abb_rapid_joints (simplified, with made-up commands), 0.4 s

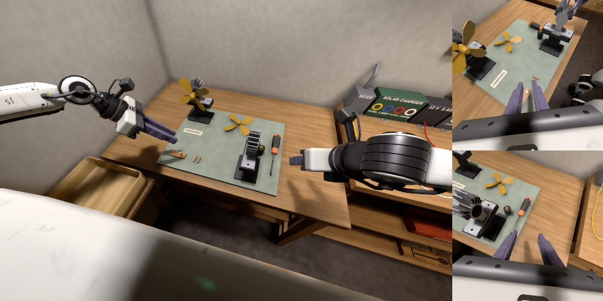R joints 83 50 -94 132 -130 75 73, 455 -138 148, 52 13 -84, 24 -97 0, 56. L joints 96 84 -110 111 -69 46 -37, 451 296 136, 32 -52 -79, -80 -60 8, 24. Torso joints 391. Base. Head 15 53. Camera 141 19 551, 58 16 -80, 26 -97 0
T_ROB_R: MoveAbsJ [83.2,50.1,-93.5,132.1,-130.1,75.5,73.5], v10, fine, tool0;
T_ROB_R: g_MoveTo 56.5;
T_ROB_L: MoveAbsJ [95.7,83.9,-109.8,111.0,-68.9,46.4,-36.7], v10, fine, tool0;
T_ROB_L: g_MoveTo 23.9;
Set_torso [390.5];
Set_base [0.0,0.0,0.0];
Set_head [15.1,53.1];

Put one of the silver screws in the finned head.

T_ROB_R: MoveAbsJ [83.2,50.1,-93.6,132.2,-130.2,75.6,73.5], v10, fine, tool0;
T_ROB_L: MoveAbsJ [82.4,81.7,-111.4,100.7,-46.6,36.6,-75.6], v200, fine, tool0;
Set_base [-0.1,0.0,0.0];
